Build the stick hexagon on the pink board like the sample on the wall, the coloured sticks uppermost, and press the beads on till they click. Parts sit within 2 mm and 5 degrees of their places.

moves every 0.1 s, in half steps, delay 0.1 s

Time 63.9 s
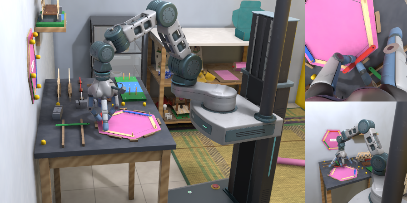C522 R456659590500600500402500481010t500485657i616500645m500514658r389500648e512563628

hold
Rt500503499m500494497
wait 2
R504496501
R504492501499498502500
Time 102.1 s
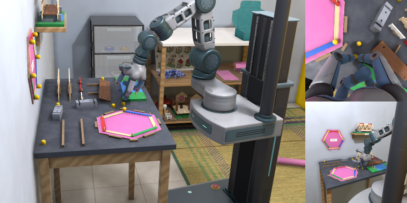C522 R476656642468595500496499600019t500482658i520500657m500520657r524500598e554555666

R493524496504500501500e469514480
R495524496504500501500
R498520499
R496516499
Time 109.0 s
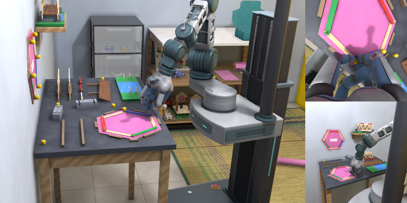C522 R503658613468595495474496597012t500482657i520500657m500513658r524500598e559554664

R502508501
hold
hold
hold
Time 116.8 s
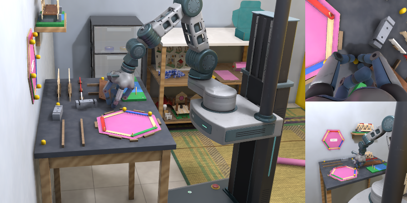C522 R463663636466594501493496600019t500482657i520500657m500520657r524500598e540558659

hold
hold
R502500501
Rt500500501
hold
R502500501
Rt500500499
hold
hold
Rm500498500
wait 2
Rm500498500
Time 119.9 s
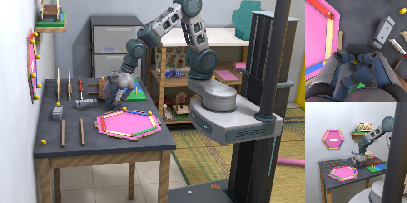C522 R463663636466594501493496600012t500482658i520500657m500513658r524500598e540558659

R509474499
R508458488500498500500
R506450475500496500500
R496454453500492500500
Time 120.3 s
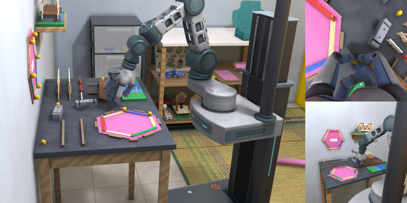C522 R464658635466594501492496600012t500481657i520500657m500512657r524500598e543556660

R485468433500488500500
R474486416501486498500
R469498411500486500500e443518449
R471506418500488500500
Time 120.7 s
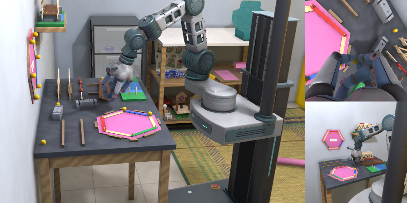C522 R461651622467594499485496599012t500481657i520500657m500512657r524500598e540556656

R478512430499490502500
R483520447
R489524461500496500500
R494524477
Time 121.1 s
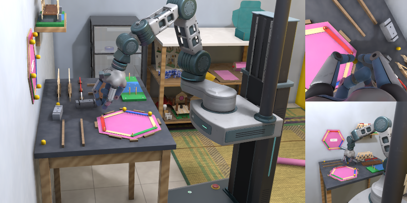C522 R456653607467594496478496597012t500481657i520500657m500512657r524500598e532559647

R497518489
R501510496
hold
hold
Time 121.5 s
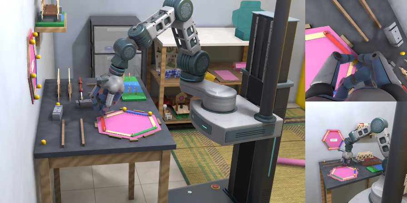C522 R454656603467594496477496597012t500481657i520500657m500512657r524500598e529561644

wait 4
R501502503
R501504503
hold
R504504501
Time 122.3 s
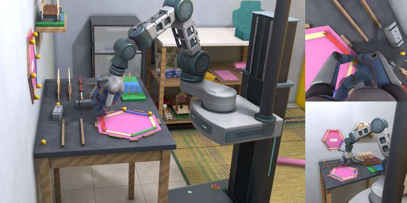C522 R454657604467594496477496597012t500481657i520500657m500512657r524500598e529561644

R504506501
R502508501
R502508501
R502508501
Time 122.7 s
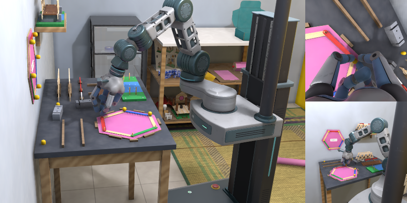C522 R454658604467594496477496597012t500481657i520500657m500512657r524500598e528561644

R502508501
R502508501
hold
hold
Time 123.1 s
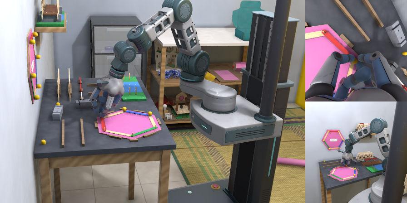C522 R454659604467594496477496597012t500481657i520500657m500512657r524500598e528561644

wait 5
Rt500502500m500502500
hold
hold
Rt500502500m500502500
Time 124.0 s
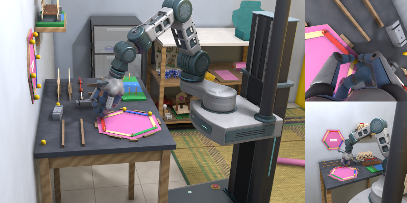C522 R454659604467594496477496597013t500482658i520500657m500514657r524500598e528561644

hold
Rt500501500m500502500
Rm500502500
Rt500499500
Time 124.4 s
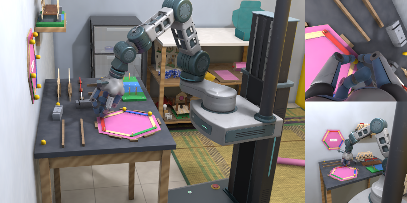C522 R454659604467594496477496597013t500483658i520500657m500516657r524500598e528561644

Rt500498499m500502500
Rm500502500
Rt500499500
Rm500502500
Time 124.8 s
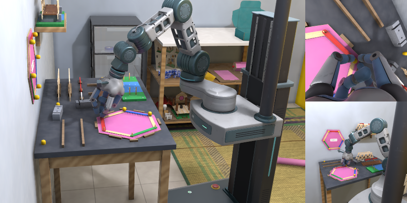C522 R454659604467594496477496597018t500481657i520500657m500518657r524500598e528561644

hold
Rt500501500
R503502497m500501500
R505500497497500501500
R507494498
R511490504497500503500
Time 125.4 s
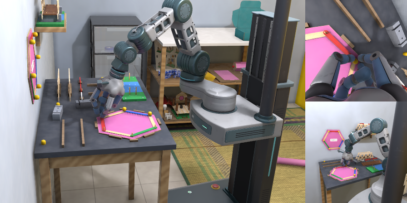C522 R455659603467594495477497597018t500482657i520500657m500519657r524500598e528561644

R518492503497500503500
R522496505496498505500
R522500505496498505500
R517502505494500506500
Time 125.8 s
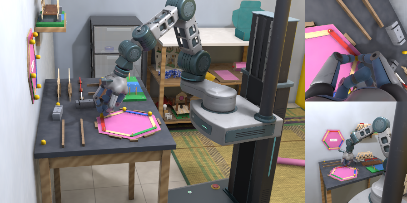C522 R458658604464593493476498597018t500482657i520500657m500520657r524500598e532560646

R512504502494500505500
R508508502497500503500
R504508499
R502510501e494512494
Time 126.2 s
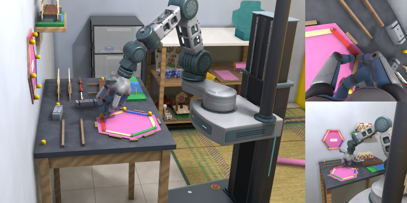C522 R460659604461592490476500597018t500482657i520500657m500520657r524500598e534559648

R501512503
R501514503
R502516501
R504520501i499500501
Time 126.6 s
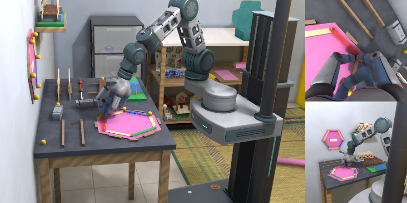C522 R459660604460591490476500597018t500482657i521500657m500520657r524500598e534560648

R506520502i496500500
R506520502i494500500
Ri492500500
Ri491500499
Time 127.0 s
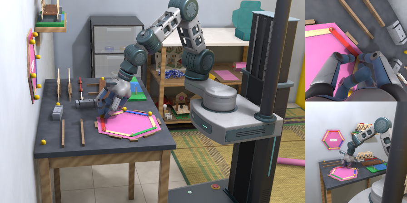C522 R459661604459591489476501597018t500482657i522500658m500520657r524500598e534561647

R505520504i490500498
Ri489500497
Ri489500496
R507524504i489500495
R507526504i489500494
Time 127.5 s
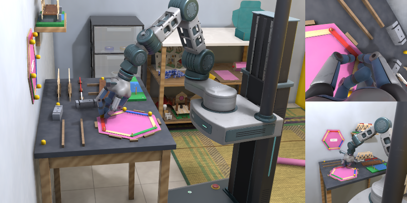C522 R459660603459590489476501597018t500482657i520500658m500520657r524500598e534561647

R507530504i490500494
R509530505
R510528503
Ri490500498
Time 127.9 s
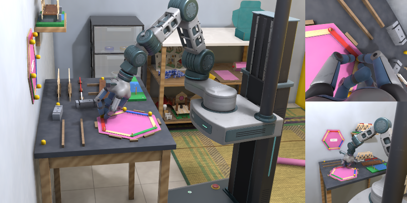C522 R459661603458590489476501597018t500482657i520500655m500520657r524500598e534561647

Ri492500500
hold
Ri492500500
R509508505i492500500
R515474507i492500500
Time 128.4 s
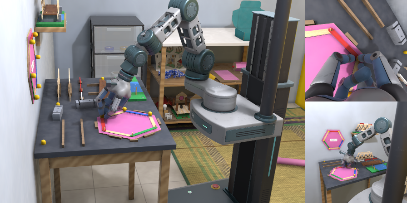C522 R459661603458590489476501597018t500482657i521500657m500520657r524500598e534561647

R507450513i491500500
R490440520i495500499
R465452531501504498500i503500500
R439468542501506498500i506500500
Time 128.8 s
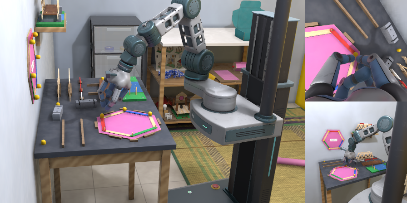C522 R458651607461591490476500597018t500482657i513500658m500520657r524500598e537558651

R420482548500506500500i506500500
R408492553500508500500
R406498554500508500500
R404500552500508500500
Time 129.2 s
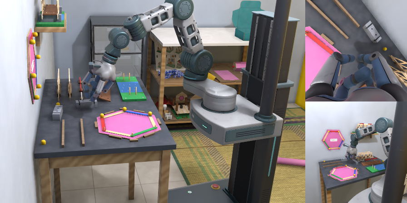C522 R441648617461592492481500598018t500482657i519500658m500520657r524500598e530560652

R406502553499508502500
R407506551501510503500
R414510547501508503500
R423514539500506500500e428548496
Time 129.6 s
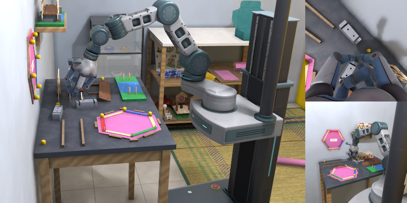C522 R421648628461592495487500599018t500482657i520500658m500520657r524500598e516565652

R437520533500504500500
R453528523499504502500
R470530509
R484526503
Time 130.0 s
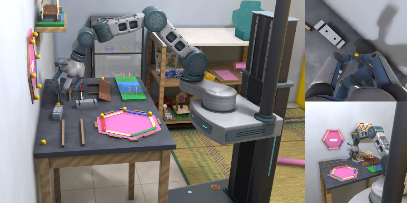C522 R409653634462592496490500600018t500482657i520500658m500520657r524500598e505573652

R495516503
R500508500
hold
hold
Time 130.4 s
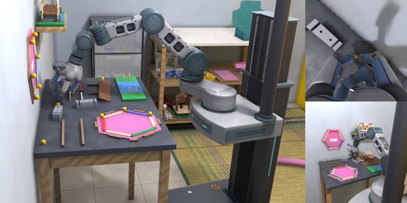C522 R407656634461592496490500600018t500482657i520500658m500520657r524500598e502575651

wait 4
R501504498502500501500
R499508496
R495514494504502499500
R495520496504502499500
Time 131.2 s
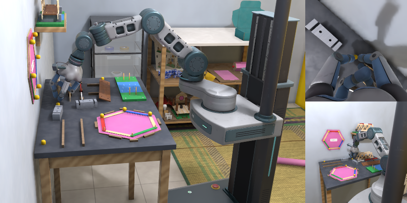C522 R407656634461592497491499600018t500482657i520500658m500520657r524500598e502575651

R493524496504502499500
R494524498504502501500
R496522499
R497516501
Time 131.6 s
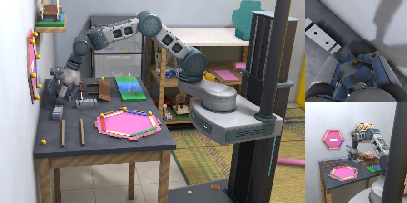C522 R405661633461592500492496600018t500482657i520500658m500520657r524500598e499578648

R499510502
R500506500
hold
hold
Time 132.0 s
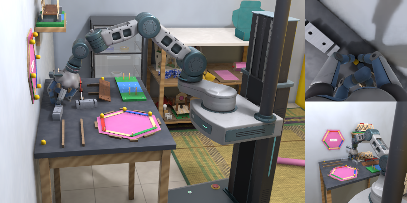C522 R404663633461592501492496600018t500482657i520500658m500520657r524500598e498579648

hold
R504502501
hold
hold
hold
R502500501t500499501
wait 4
Rt500500499
R503502499
hold
hold
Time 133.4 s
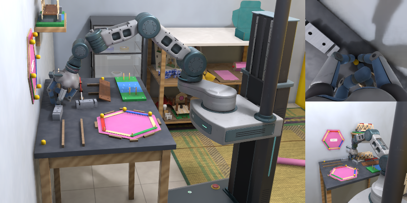C522 R404663633461592501492496600019t500482657i520500658m500520657r524500598e498579648

hold
Rm500498500
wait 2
Rm500498500
Rm500498500
